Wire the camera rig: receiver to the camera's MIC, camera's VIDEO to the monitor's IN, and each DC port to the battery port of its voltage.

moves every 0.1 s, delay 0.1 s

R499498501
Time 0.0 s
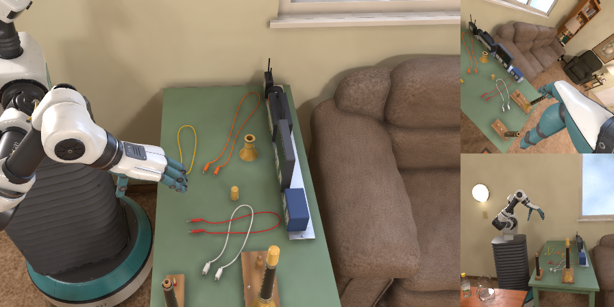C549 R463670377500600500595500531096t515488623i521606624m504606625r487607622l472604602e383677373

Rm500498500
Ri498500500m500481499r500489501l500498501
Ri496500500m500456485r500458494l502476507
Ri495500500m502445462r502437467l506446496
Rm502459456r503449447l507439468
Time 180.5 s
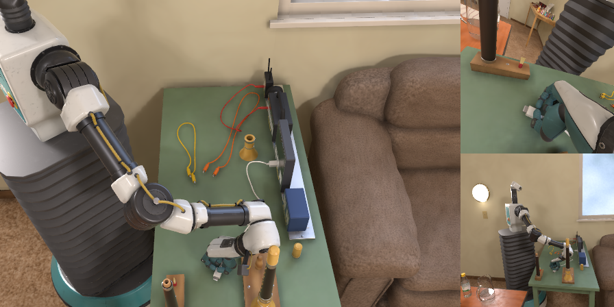C549 R495791389488598483408495538000t517538606i519556608m507543574r490540566l479539560e455708391

R507498498500502500500
R506498498
hold
Rt500494501i499506500
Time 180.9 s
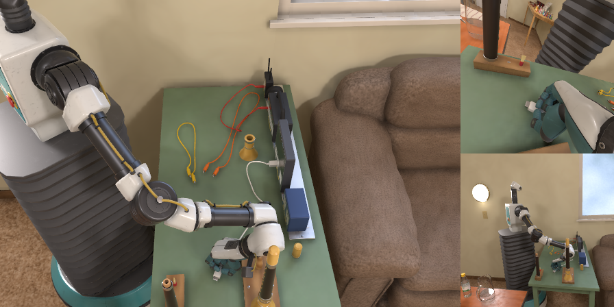C549 R497791388487598484408495540000t517538606i519556608m507543574r490540566l479539560e457710394

R499498500500500501500
R499498500501500502500
R500498501502500504500
R499498501502500505500
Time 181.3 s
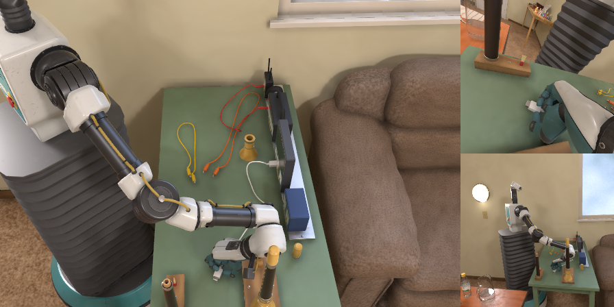C549 R498791387483598486409490540005t517532607i518562608m507543575r490540566l479539560e459712398

R498498502502500505500
R497497502501500504500
R495497503
R493497503500500501500
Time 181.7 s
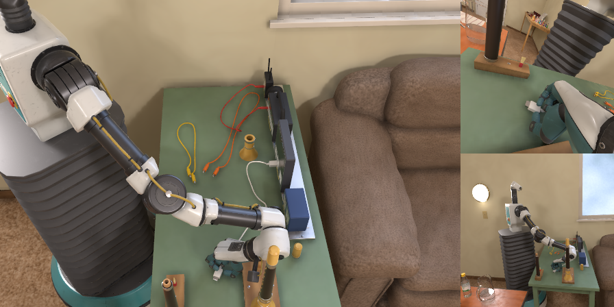C549 R497791388479597488409485540005t517532607i518562608m507543575r490540566l479539560e462714403

R492497503
R493498502
R495498502
R497499502t500498500i500502500
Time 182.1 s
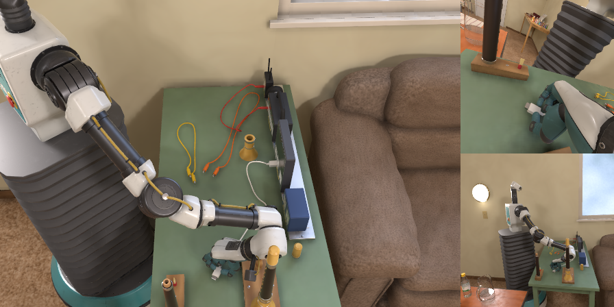C549 R495791388478597488409485539005t517532607i518562608m507543575r490540566l479539560e459714400

R498499502
R497499502
Ri500501500
hold
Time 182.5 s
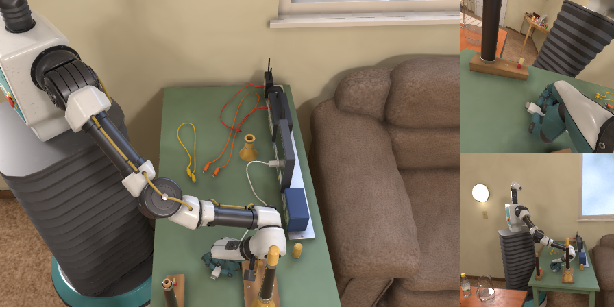C549 R494792389478597488409485539008t517530607i518563608m507543575r490540566l479539560e459714400

R498498501
R498499501
hold
R497499502
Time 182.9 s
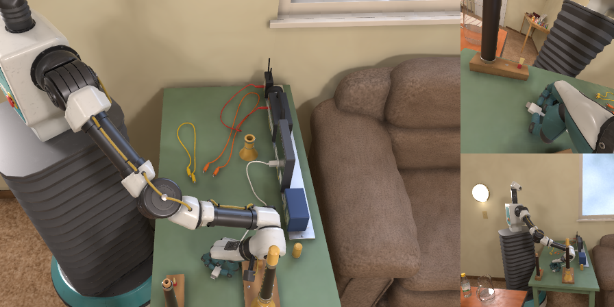C549 R494792389478597488409485539008t517530607i518564608m507543575r490540566l479539560e459714400

R497499501499500497500
R497499501498500495500
R498498501498500496500
hold
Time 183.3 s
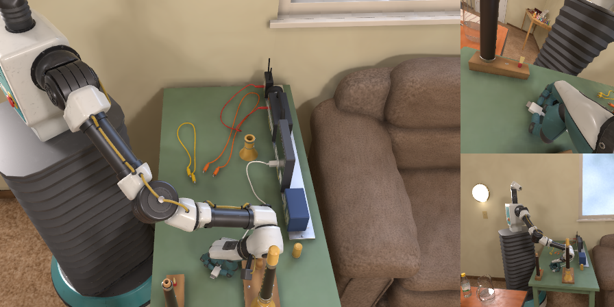C549 R494792389483597485409490540008t517530607i518564608m507543575r490540566l479539560e457712395

R499498502t500500499
hold
hold
hold
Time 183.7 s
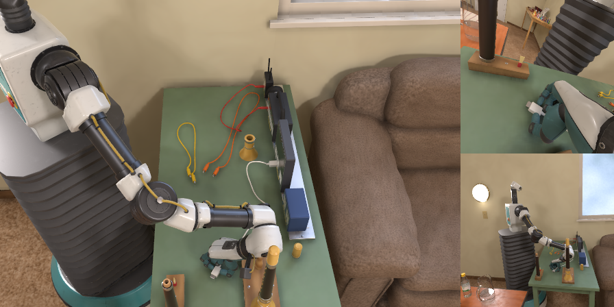C549 R494793389483597486409490540008t517530606i518564608m507543575r490540566l479539560e456712395

hold
Ri499499499
R498497502i499499500
hold
hold
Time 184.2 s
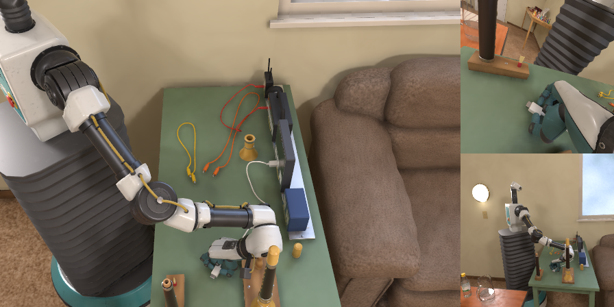C549 R494792389483597486409490540008t517530606i518564608m507543575r490540566l479539560e456712395

R499498501t500501501
hold
R499498500499500498500t500505500
R499498500498500494500t500502499i500497499m499500499
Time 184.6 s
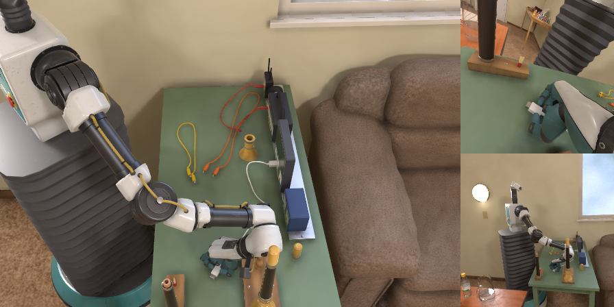C549 R494792389484598485409491540007t517531607i518564608m507543575r490540566l479539560e456712395

R498497501497500493500t501504497i501494497m500500497r500501498l500500498
R498497501497500494500t501506496i502491496r500500497l501500497
Rt501507496m500500497
R499498501500500498500t501509496m500500497r500500497l501501497
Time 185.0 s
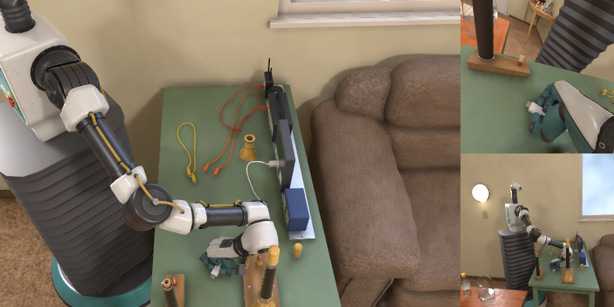C549 R494792389491598482408499540007t518531606i518562607m507543572r491540563l479539557e454707389

Rm500500497r500500497
Rm500500497l500500498
Rm500500497r499500497l500500498
hold
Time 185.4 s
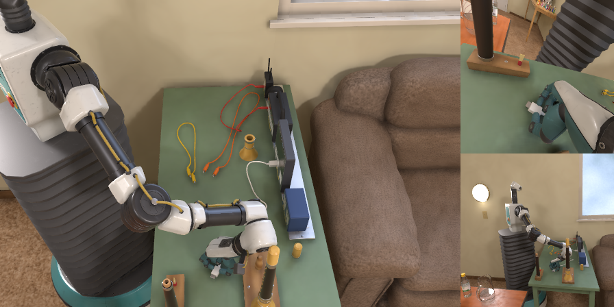C549 R494792389492598482408500540007t518531606i519562607m506543568r491540560l479540555e454706388

Rm500500497r500501497l500501498
Rt501507497i501494498m500500497r500501498l500501498
R499498501498500501500t500506497i500495498
R499499501497500501500t500505498i500496499m500501498r500501499l500501499
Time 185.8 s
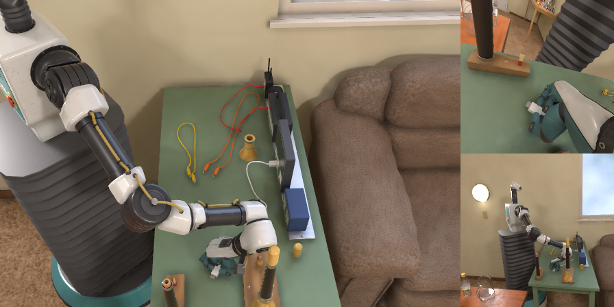C549 R494792389492598482408500540007t518531607i519562608m506543564r490541557l479541552e454706388

R499500502495500502500t500504498r500502499
R499500502495500502500i501497499m500501500
R499501502495500502500m500501501r499501501l500500501
R499501501495500502500t501503498i500498499m500500502
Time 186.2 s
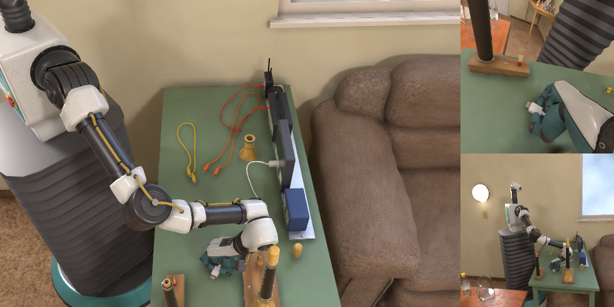C549 R494793389489596475408500540007t517531606i518562608m506544564r490543557l478542552e454710391

R499501501495500502500m500500502r500499502l501499502
R499500502496500502500m500499502
R498500502t500502499m500500502r500499502
Rl500500501
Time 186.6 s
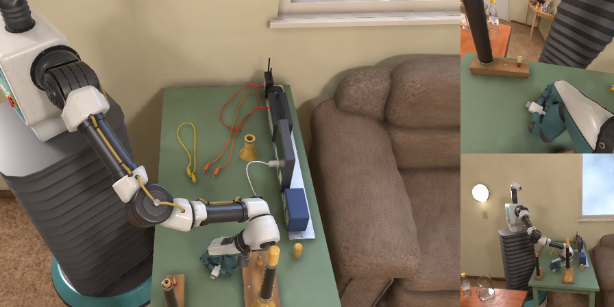C549 R494793389487595470408500540007t518532606i518563608m506544566r490542559l479541553e454714395

hold
Rt499502500m500500501
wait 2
R499500501500502500500r500500501
R499500501500506500500m500500501l501499501
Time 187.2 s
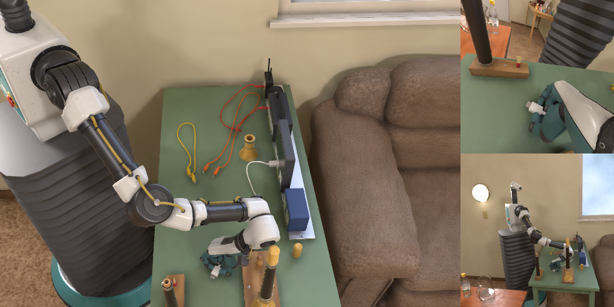C549 R494793389486594470409499542007t518531606i518563607m506544567r490541560l478541554e454714395

R499500501500510499500t500502500
R499500501500512499500r500500501
R499500501500513500500m500500501l500500501
R500500501500514500500i500498500r500500501
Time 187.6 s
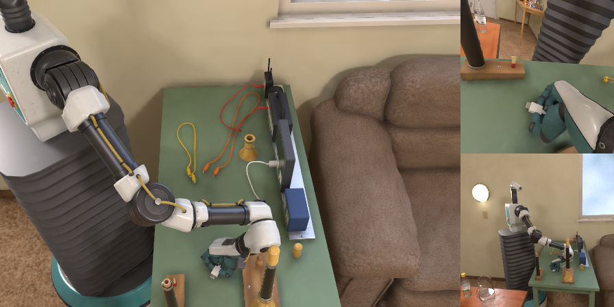C549 R494794389482594472416500554007t518531606i518563607m506544568r490541561l479540555e455713395

R500499501500513500500
R499499501500511500500t500501499m500500501
R499499501500507500500
hold
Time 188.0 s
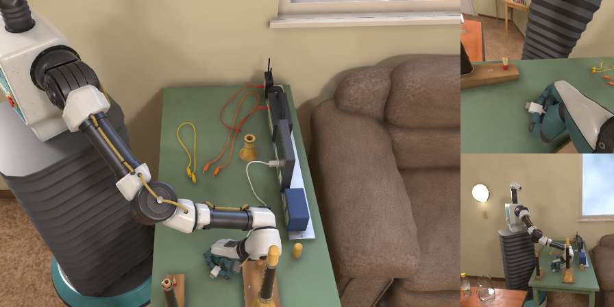C549 R494794389478594475425500566007t518531606i518563608m506544569r490541561l478540556e457712395

hold
R499499501502501501500t500504499i501495498r500500501
R499498501503501503500t501514494i502487493
R499498501503500503500t503524487i505478486m500500498r500500499l501500499
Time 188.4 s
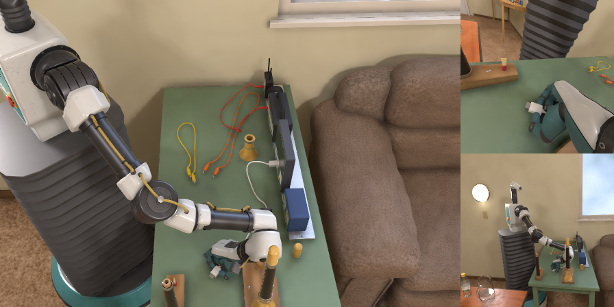C549 R494794389476594478426497567007t518532606i518563608m506544570r490541562l478540556e458712397

Rt504530480i507473479m500500497r500500497l501501498
Ri507472479m500500497
Rm500500497r500501497l500501498
Rm500500497r500501497l500500498
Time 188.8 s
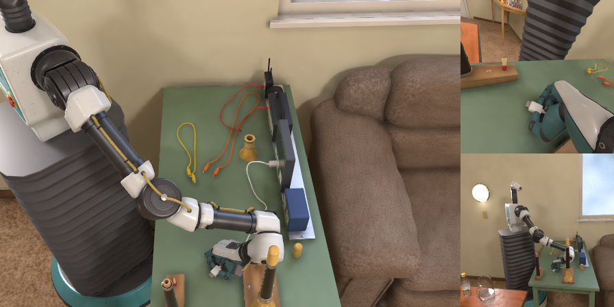C549 R495794389475594479426495567006t519533606i518563608m506544566r490542559l479541553e459713398

Rl500500498
Rt503529479i507471478m500501498r500501498l500501498
hold
hold
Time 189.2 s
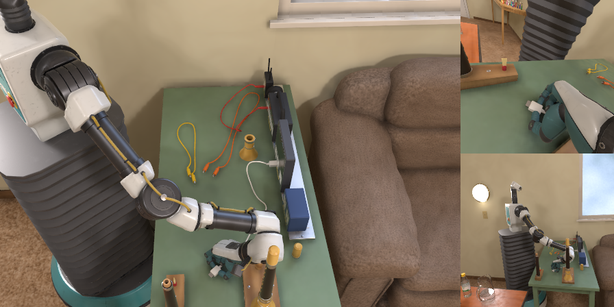C549 R494794389475594479426495567006t520533607i518563608m506545563r490543556l478542551e459713399

hold
hold
hold
hold
R501487504
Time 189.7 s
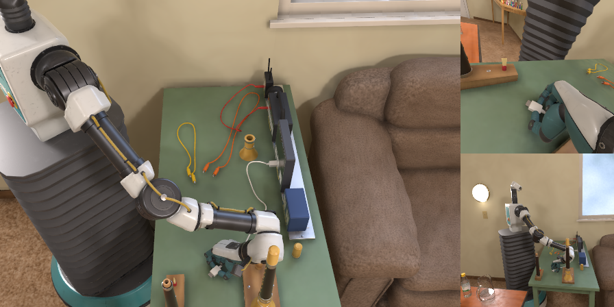C549 R494794389475594479426495567006t520533607i518563608m506545563r490543556l478542551e459713399

R505476508498502499500t501526482i506474482m500500499r499501499
R509472513490507497500t501522485i505477485l500500499
R510476520482512495500t500518489i504480489
R510481523476516493500t499515491i503484491
